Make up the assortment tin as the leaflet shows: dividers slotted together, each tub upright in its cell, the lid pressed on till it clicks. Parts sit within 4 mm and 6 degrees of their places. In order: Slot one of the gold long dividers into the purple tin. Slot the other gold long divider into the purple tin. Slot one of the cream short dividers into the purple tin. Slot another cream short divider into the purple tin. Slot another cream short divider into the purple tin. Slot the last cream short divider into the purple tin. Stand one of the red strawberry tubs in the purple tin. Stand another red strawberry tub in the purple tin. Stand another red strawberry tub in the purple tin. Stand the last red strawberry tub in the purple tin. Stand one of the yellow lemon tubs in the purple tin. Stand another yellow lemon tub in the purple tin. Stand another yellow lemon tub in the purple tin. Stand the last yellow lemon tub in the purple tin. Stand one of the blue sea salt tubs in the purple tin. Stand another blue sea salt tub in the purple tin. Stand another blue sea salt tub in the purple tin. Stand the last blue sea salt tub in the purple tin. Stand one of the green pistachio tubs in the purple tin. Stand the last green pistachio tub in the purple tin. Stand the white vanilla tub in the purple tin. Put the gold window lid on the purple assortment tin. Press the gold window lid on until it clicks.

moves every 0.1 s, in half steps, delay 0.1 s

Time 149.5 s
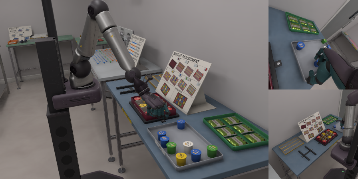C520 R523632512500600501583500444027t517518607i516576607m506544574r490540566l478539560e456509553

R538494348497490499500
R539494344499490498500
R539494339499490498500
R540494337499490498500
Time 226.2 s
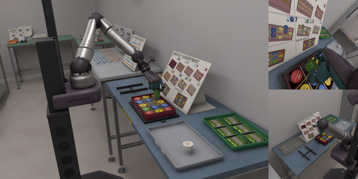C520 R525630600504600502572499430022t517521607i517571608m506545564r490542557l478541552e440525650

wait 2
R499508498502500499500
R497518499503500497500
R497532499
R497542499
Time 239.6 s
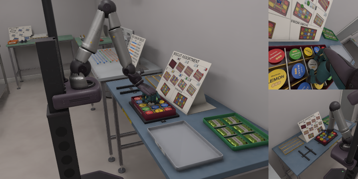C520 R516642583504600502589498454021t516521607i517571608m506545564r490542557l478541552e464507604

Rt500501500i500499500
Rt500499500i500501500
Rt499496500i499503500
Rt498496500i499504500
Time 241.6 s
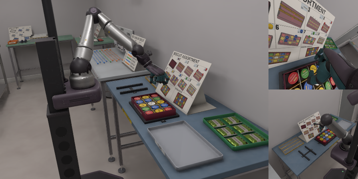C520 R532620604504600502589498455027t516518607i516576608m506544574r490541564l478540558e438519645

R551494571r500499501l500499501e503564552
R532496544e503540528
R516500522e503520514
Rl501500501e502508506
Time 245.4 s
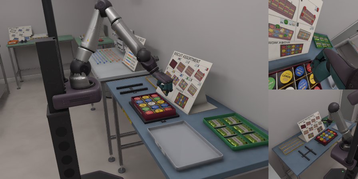C520 R536622565501600500589500454000t522545580i517548625m506543575r490540566l478538560e459505605

R490532434
R493534448500500500500
R494536464
R497530480e515510430
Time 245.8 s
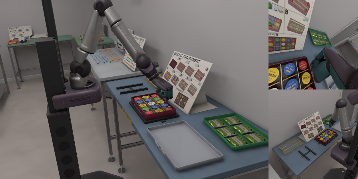C520 R535628556500600500589500454000t522545580i517548625m506543575r490540566l478538560e462504584

R497522492e512510460
R499512498e508506480
R498506501e504504488
Re503502495
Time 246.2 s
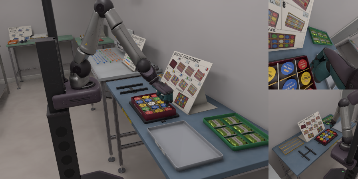C520 R535631555500600500589500454000t522545580i517548625m506543575r490540566l478538560e463505579

hold
hold
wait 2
R497502499
R497512499
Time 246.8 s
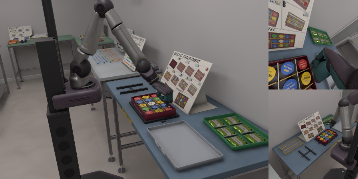C520 R535631555500600500589500454000t522545580i517548625m506543575r490540566l478538560e463505578

R496526499
R496532501
R498530501
R498522501
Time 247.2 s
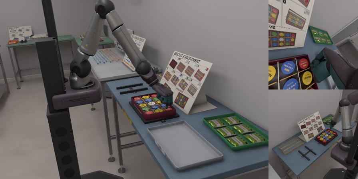C520 R535634555500600500589500454000t522545580i517548625m506543575r490540566l478538560e465507575

hold
R499506503
R499502503
R501500504
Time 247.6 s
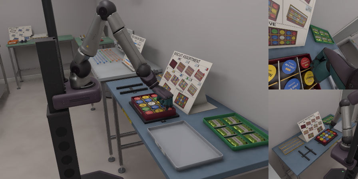C520 R535637555500600500589500454000t522545580i517547624m506543575r490540566l478538560e467508572

R502498506
hold
hold
R497496499
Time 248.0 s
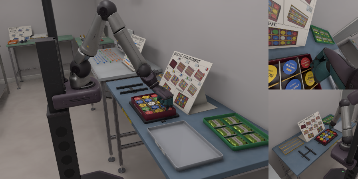C520 R535637556500600500589500454000t522545580i517548624m506543575r490540566l478538560e467509573

R497488499
R497472499
R498454501
R498442501
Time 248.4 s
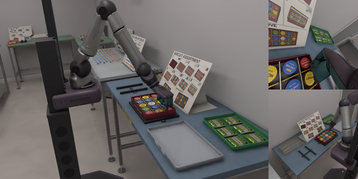C520 R535635556500600500589500454000t522545580i517548624m506543575r490540566l478538560e465507576

R498440501
R500454500
R500472500
hold
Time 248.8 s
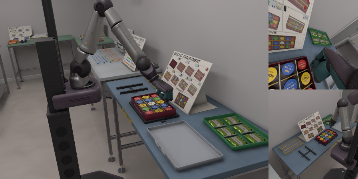C520 R535627556500600500589500454000t522545580i517548624m506543575r490540566l478538560e461504586

hold
hold
hold
R495500510500492500500
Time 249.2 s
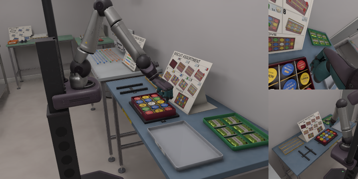C520 R535626556500600500589500454000t522545580i517548624m506543575r490540566l478538560e461504587

R494500525500480500500
R490500546500462500500
R490498565500446500500
R488498578500434500500
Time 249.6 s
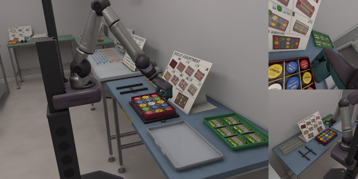C520 R534627562500600500595500469000t522545580i517548624m506543575r490540566l478538560e458503578

R491496585499428498500
R488496590501426497500
R488496590502424499500
R488496590502424499500
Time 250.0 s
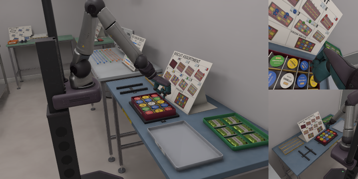C520 R532627575500600499600500508000t522545580i517548624m506543575r490540566l478538560e454504563

R488496590502424499500
R488498590502424499500
R486498591502426499500
R486500591502426499500e528530463
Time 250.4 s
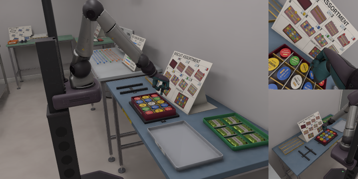C520 R531626590500600499588500548000t522545580i517548624m506543575r490540566l478538560e454508554

R488504590502426499500
R487508589502426499500
R488512584500428500500
R489518569500442500500
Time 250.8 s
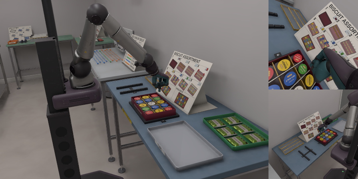C520 R529627604500600500562500579000t522545580i517548624m506543575r490540566l478538560e461513550

R491522549501458502500
R492520528
R496516512
hold
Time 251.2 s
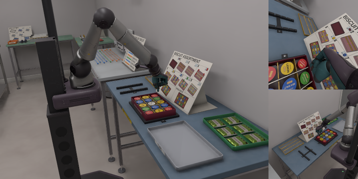C520 R528631610500600500546500589000t522545580i517548624m506543575r490540566l478538560e467517549

R498504501
hold
hold
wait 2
R498512501499498498500
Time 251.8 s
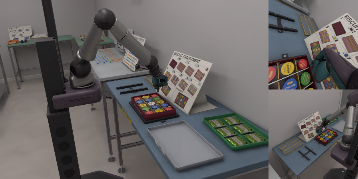C520 R528631610500600500546500589000t522545580i517548624m506543575r490540566l478538560e467517549

R498524501
R496534501
R498532501
R498522501
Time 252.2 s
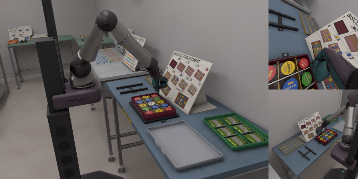C520 R528636611500600500545500589000t522545580i517548624m506543575r490540566l478538560e470520548

R496512501502500499500
R496506501
R494502502
R494500502
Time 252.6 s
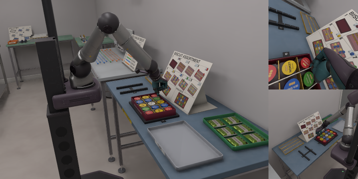C520 R528637611500600500545499589000t522545580i517547624m506543575r490540566l478538560e471522546

R492498503
hold
hold
R497496499
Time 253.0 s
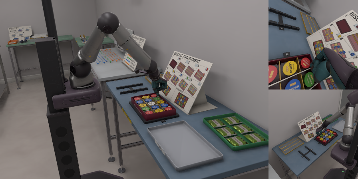C520 R527637611500600501545499589000t522545580i517548624m506543575r490540566l478538560e471522546

R499490498
R497472499
R498454501
R496442501
R496440501
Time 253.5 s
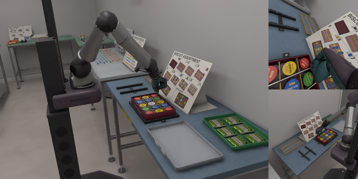C520 R527634611500600501545499589000t522545580i517548624m506543575r490540566l478538560e469519547

R496456501
R498474501
hold
hold
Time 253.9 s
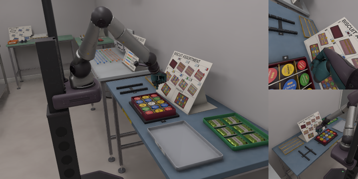C520 R527627611501600500545499589000t522545580i517548624m506543575r490540566l478538560e464515549

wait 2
Rt499500502i499503501
Rt499498518i498517504
Rt496481538i497538504
Rt495457540i498549499
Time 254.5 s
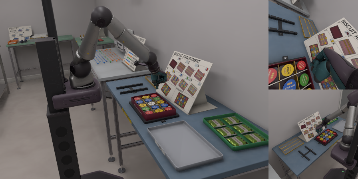C520 R527626611500600501545499589000t521544591i516558627m506543575r490540566l478538560e464514550

Rt495448524i499541495l501501500
Rt498462507i501524495
Rt499481499
Rt500493499
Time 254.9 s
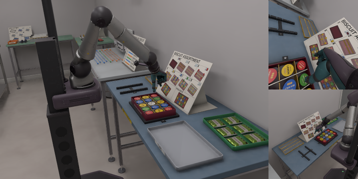C520 R527626611500600501545499589065t515492624i515602625m506543575r490540566l479539560e464514550

Rt500497499
hold
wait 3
B500504500
B500514500
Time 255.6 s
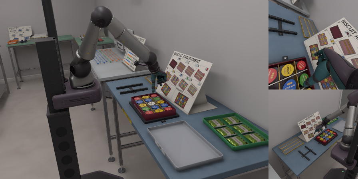C520 R527626611500600501545499589071t515488623i515604624m506543575r490540566l479539560e463514550

B500525500
B500536500
B500546500
B500554500
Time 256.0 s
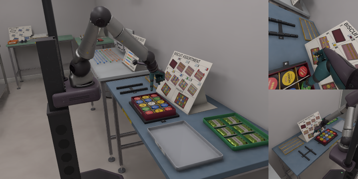C520 R523626622500600501545499589071t515488623i515604624m506543575r490540566l479539560e459514563

B500560500
B500565500
B500568499
B500570499
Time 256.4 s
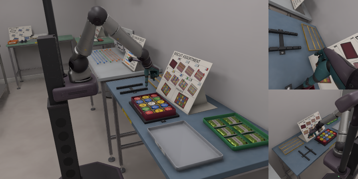C520 R516626646500600501545499589071t515488623i515604624m506543575r490540566l479539560e451514588

B500569500
B500567500
B500563500
B500558500
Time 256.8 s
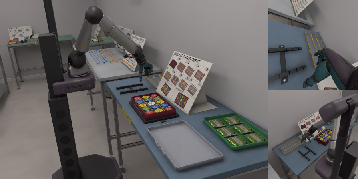C520 R507626674500600500545499589071t515488623i515604624m506543575r490540566l479539560e442514615

B500550500
B500541500
B500531500
B500521500
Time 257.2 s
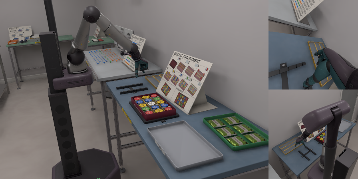C520 R500626693500600500545500589071t515488623i515604624m506543575r490540566l479539560e437514632

B500510500
hold
hold
hold
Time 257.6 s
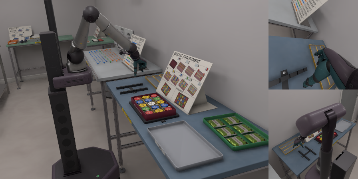C520 R499626696500600500545499589071t515488623i515604624m506543575r490540566l479539560e436514635

hold
hold
hold
hold
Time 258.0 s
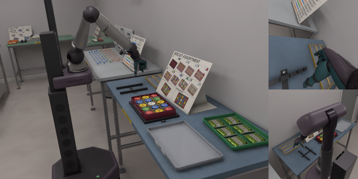C520 R499626696500600501545499589071t515488623i515604624m506543575r490540566l479539560e436514635

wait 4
R497496499e492502503
Re485506507
Re478512509
Re475516513
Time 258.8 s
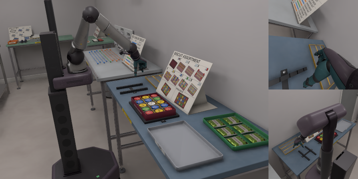C520 R499626696500600501545499589071t515488623i515604624m506543575r490540566l479539560e434515636

Re471522514
Re468524517
Re466528518
Re464528518
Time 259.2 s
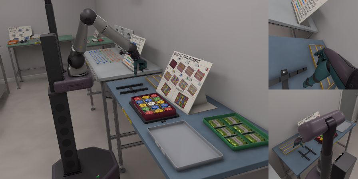C520 R499626696501600500545499589071t515488623i515604624m506543575r490540566l479539560e429519638

Re468530517
R498500501e472528516
Re475524515
hold
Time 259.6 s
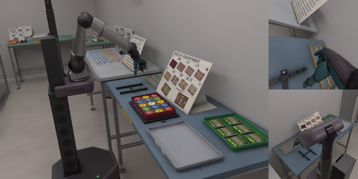C520 R499626696500600500545499589071t515488623i515604624m506543575r490540566l479539560e425522640

R498500501e488514508
hold
hold
hold
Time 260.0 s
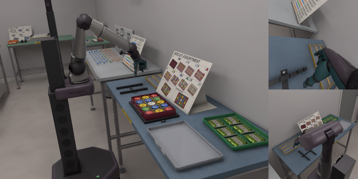C520 R499626697500600501545499589071t515488623i515604624m506543575r490540566l479539560e423525642

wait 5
R518498509500490500500t500506502i500499501
R540498520500476500500t500511503i500494502m500500499r500500499l500500499
R581498540500456500500t500505501i500496501m501500500r499500500l501500500
R613500555500440500500r499500500l501500500
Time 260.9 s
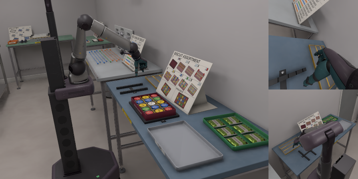C520 R503626698500600501539499592062t516495625i515601625m506543574r490540566l479539559e430528640

R637504568500428500500r500500501
R644510572498424501500
R637524570497426499500m499500500
R622538563497434499500
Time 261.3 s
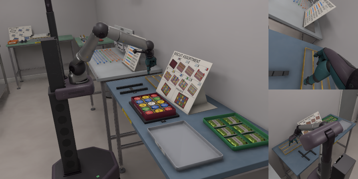C520 R524626709499600501501499600061t516494624i515596627m507543574r490540566l479539560e457548645

R587548545499452498500
R552550525499472498500
R522538509
R507524502
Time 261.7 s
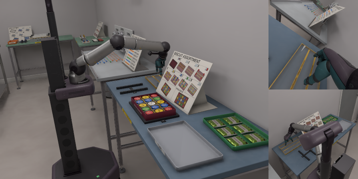C520 R538634716500600500476500597061t516494624i515596627m506543574r490540567l479539560e470563655

R503512501500498500500
hold
R500500500
hold
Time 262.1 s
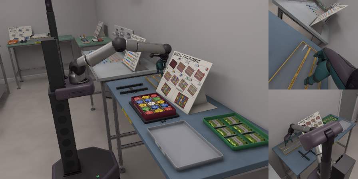C520 R539636716500600500474500597061t516494624i515596627m506543574r490540567l479539560e471565655

hold
R497504499
R498512501
R498526501
R498536501
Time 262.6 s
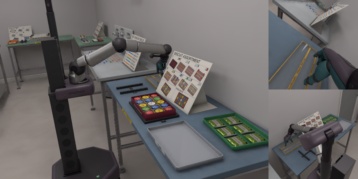C520 R539638716500600500474500597061t516494624i515596627m506543574r490540567l479539560e471566655

R498540501
R498536501
R500526500
R498518501
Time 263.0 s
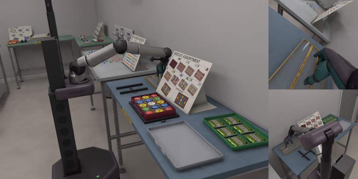C520 R539644717500600500474500597061t516494624i515596627m506543574r490540567l479539560e472568655

R496510508i499505499
R492510520t499500500i499505498
R486510540t499500500i499506498
R478510560
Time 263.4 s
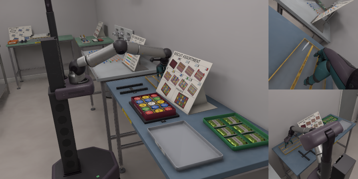C520 R539644718500600501474499597062t515493624i515597626m506543574r490540567l479539560e473569656

R472510575i500506498
R470508580
R470508582i501506499
R470508582t501502501
